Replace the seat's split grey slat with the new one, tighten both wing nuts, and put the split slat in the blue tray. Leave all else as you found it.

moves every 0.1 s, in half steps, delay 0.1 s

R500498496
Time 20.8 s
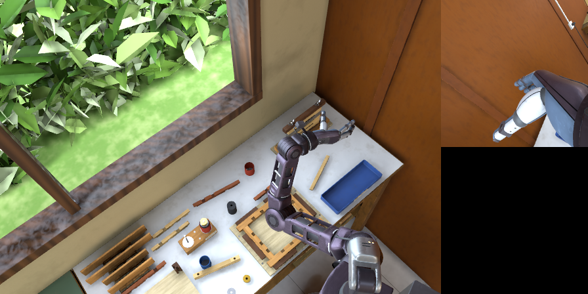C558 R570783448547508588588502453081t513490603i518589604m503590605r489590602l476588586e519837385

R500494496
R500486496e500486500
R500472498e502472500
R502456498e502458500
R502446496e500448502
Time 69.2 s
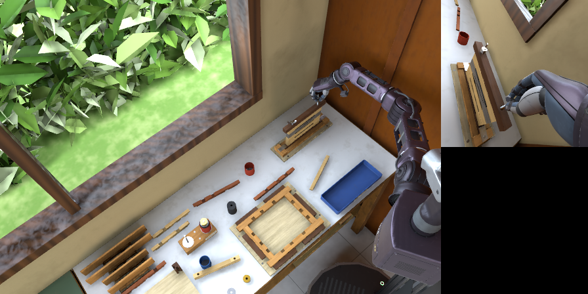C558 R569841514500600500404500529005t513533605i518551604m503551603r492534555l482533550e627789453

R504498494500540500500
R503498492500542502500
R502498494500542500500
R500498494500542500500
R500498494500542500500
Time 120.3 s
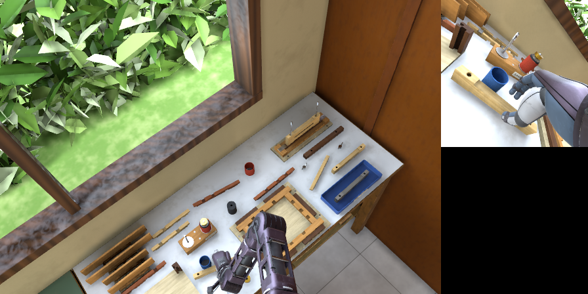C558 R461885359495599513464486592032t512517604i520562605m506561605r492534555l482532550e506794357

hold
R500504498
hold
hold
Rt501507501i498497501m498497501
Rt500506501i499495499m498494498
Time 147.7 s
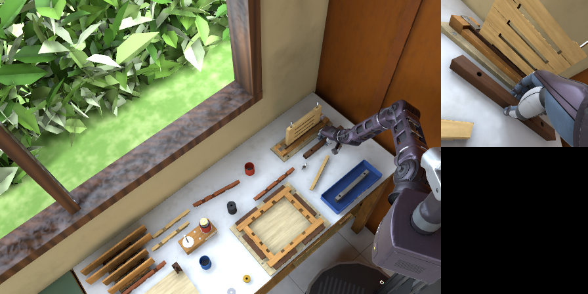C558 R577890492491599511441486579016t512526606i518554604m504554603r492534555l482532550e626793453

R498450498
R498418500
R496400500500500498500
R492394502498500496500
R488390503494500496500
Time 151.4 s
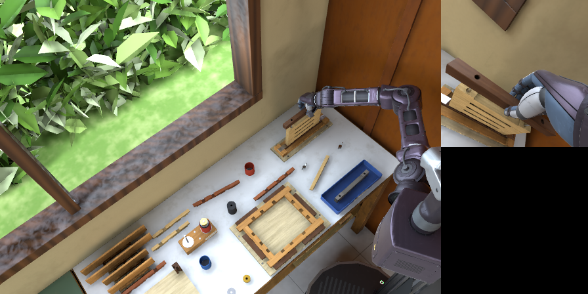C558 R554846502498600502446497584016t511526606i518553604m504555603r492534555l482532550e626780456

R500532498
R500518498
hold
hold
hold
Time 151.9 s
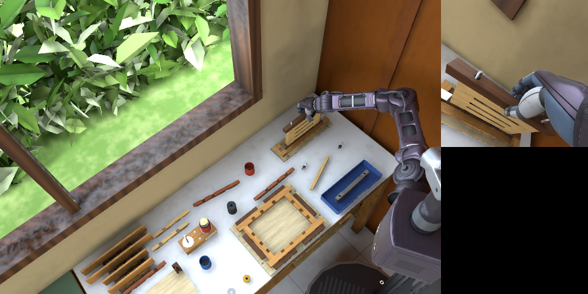C558 R554852502498600502446497584016t511526606i518553604m504555603r492534555l482532550e624782456

hold
Rt500510498i500496499m500496499
R500500498t500503500i500499500m500499500
Rt500499500i500501500m500501500
Rt500497499i500503500m500503500
Rt500495499i500505500m500505500
Rt501486498i500512501m500512501
Rt502490499i501509501m501509501
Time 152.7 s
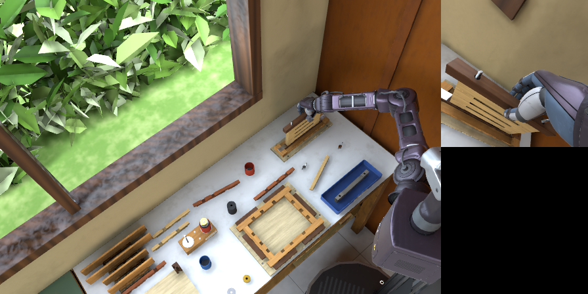C558 R554852502498600502446497584025t510521605i519558604m504559604r492534555l482532550e624782456

Rt502495499i501503501m501503501
R500496496t501502500i501498500m501497501
R500474496
R500446496i500499500m501498500
R499428492
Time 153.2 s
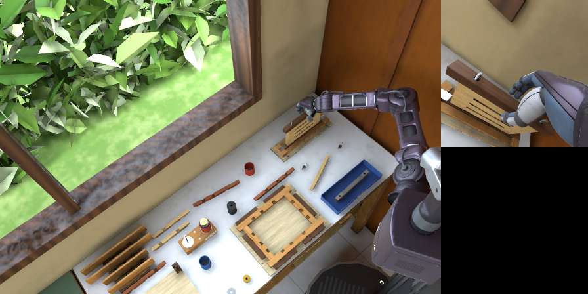C558 R554848502498600502446497584034t512515605i520562605m505563605r492534555l482532550e626780456

R501430478
R499452446500498500500
R498482412500496498500
R497514392498494498500
R499534392
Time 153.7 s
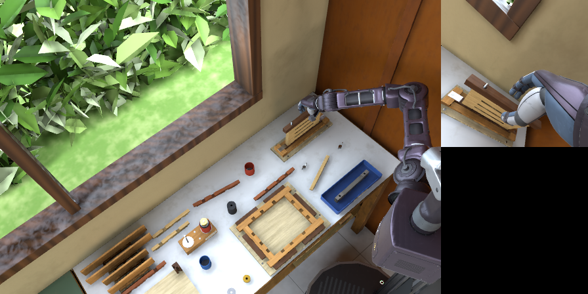C558 R554839491498600502445497583034t512516605i520562605m505562605r492534555l482532550e630775456

R498562408498496498500
R497582426498494498500
R498598438e474538502
R498602444498494500500
R499602448
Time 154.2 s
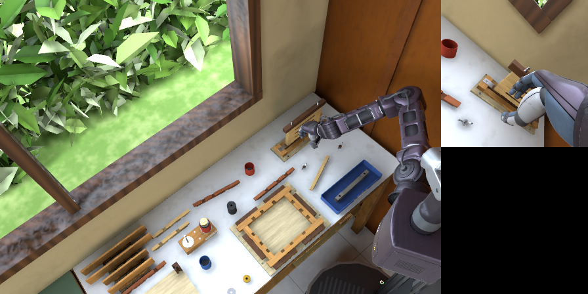C558 R554858471499600501441499581034t512516605i520562605m505562605r492534555l482532550e627781456

R499604448500496498500
R499602458500496498500
R500596468
R501564482
hold
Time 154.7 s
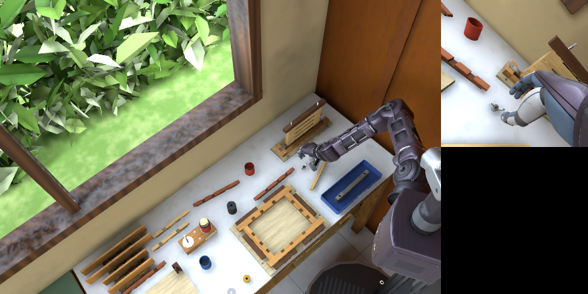C558 R554881462500600500439500579034t512516605i520562605m505562605r492534555l482532550e621795453

R500504498500500500500
hold
hold
R494520498500492500500
R490542501500486500500
R492552499
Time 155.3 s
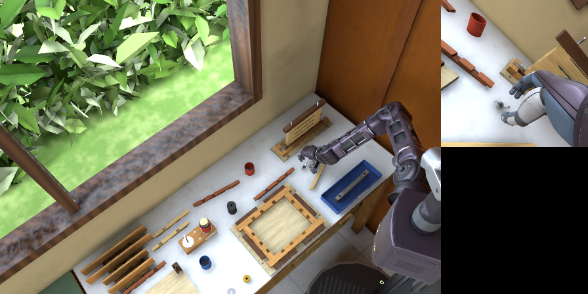C558 R553883462500600500438500578034t512516605i520562605m505562605r492534555l482532550e620796453

R496544498
R498526498
hold
hold
hold
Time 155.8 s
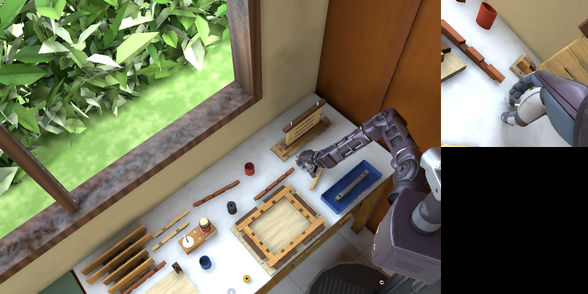C558 R552891462500600500434500575034t512516605i520562605m505562605r492534555l482532550e617802451

hold
Rt501507500i498496500m498496501
Rt500508500i499497500m498497501
Rt500508500i500494499m498494498
Rt500508500i500493499m499494498
Rt501508500i500494499m500494498
Rt501509499i500494499m500494498
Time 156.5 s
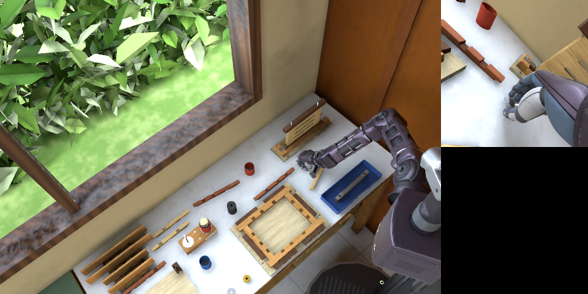C558 R552891462500600500434500575019t513525605i519556605m503556604r492534555l482532550e617802451

Rt502509499i500494499m500494498
Rt501506499i499494498m500495498
Rt501509498i499494498m501495498
Rt500511497m501495498
Rt500512496
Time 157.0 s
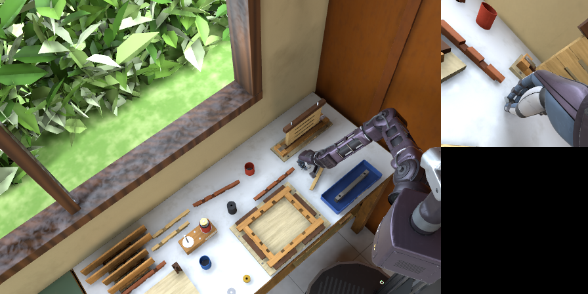C558 R552891462500600500434500575006t514531605i518550604m503550602r492534555l482532550e617802451

Rt499513496
R500500498
R500482498t498514495
R500450500
R498418504
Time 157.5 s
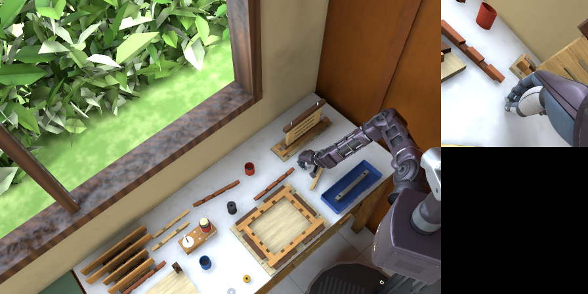C558 R552890462500600500434500575006t513532605i518550604m504551603r492534555l482532550e618799452

R495402510
R491396517500502500500
R488394525
R486394529500504500500
R484394531
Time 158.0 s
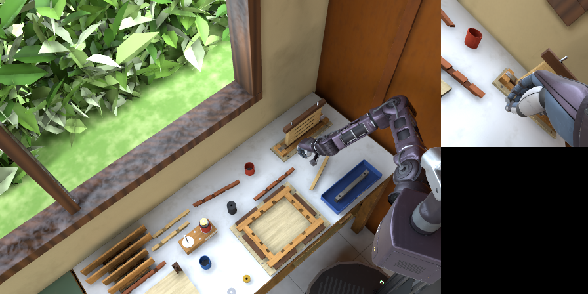C558 R551869465500600500435500576005t512533605i518550604m504552603r492534555l482532550e623788455

R482396533500504500500
R482398539500504500500
R477414550500504500500
R470440564500504500500e484486505
R465468574
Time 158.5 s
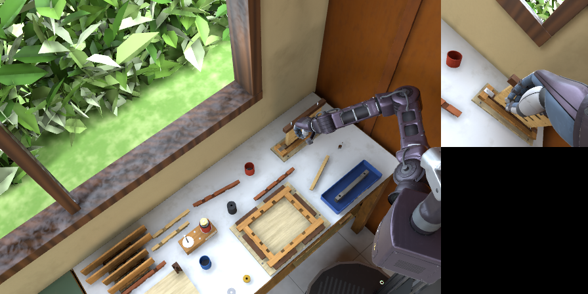C558 R547845475500600500437500578005t512533605i518550604m504552603r492534555l482532550e626779456

R461488581500504500500
R470500564
R484500535502502500500
hold
hold
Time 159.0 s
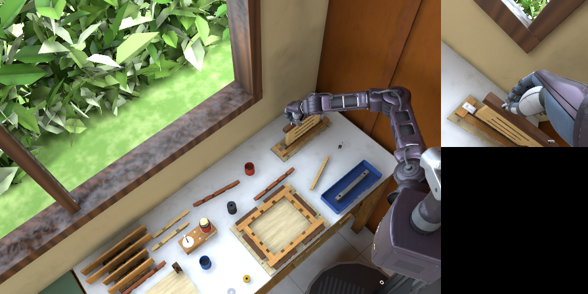C558 R540841491500600499439501579005t512533605i518550604m504552603r492534555l482532550e619781457

hold
R498504496500500494500
R496510494499500488500
R496510494
R498508494
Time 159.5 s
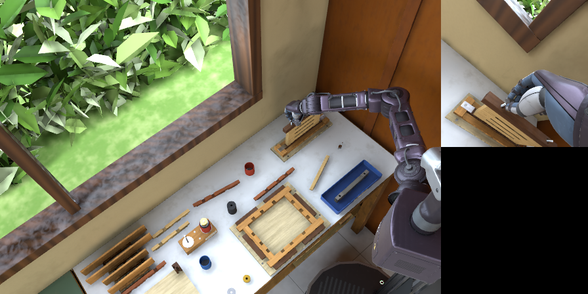C558 R540842490503600500439502580005t512533605i518550604m504552603r492534555l482532550e617781457

R498504496
R498504494
R500502498
R504500500
R504502500
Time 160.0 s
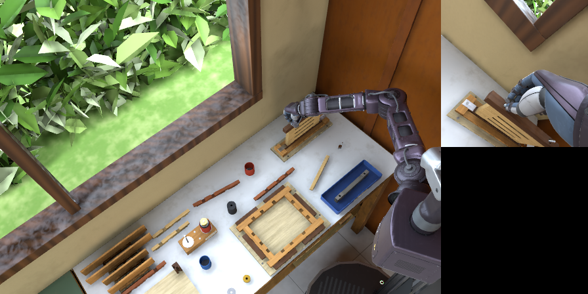C558 R539844490505600500439504580005t512533605i518550604m504552603r492534555l482532550e616782457

R500502498
R498506496
R498508496
R500512496
R500510498
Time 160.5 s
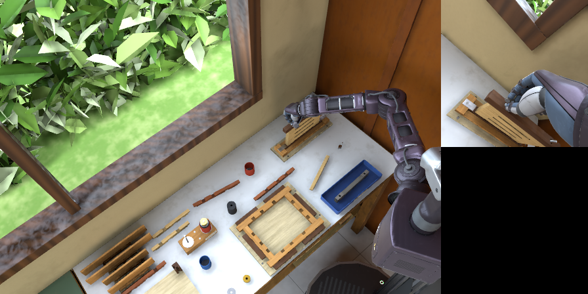C558 R539845490505600500439504580005t512533605i518550604m504552603r492534555l482532550e616783457

R502508498
hold
hold
hold
R500498498
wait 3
Rt499502499i500497499m500497499
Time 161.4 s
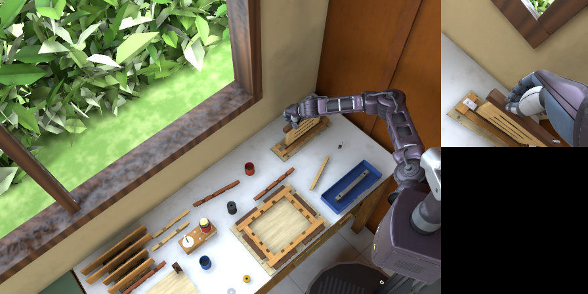C558 R540846490505600499439504579007t512532605i519550604m504552603r492534555l482532550e615783457

Rt500501500i500499500m500499500
Rt500498500i500502500m500502500
Rt500497499i500505500m500505500
Rt500485499i500512501m500512501
Rt500484499i500515501m501515501
Rt501488500i501508501m501508501
Rt501496500i501501500m501499501
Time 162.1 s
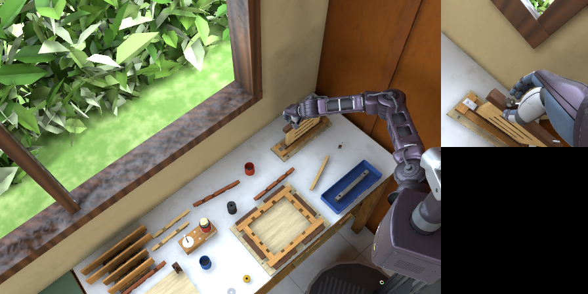C558 R540846490505600500439504579034t512518604i519564605m504565604r492534555l482532550e615783457

R502492498m501496501
R502468498
R510446497
R544452493
R584474491
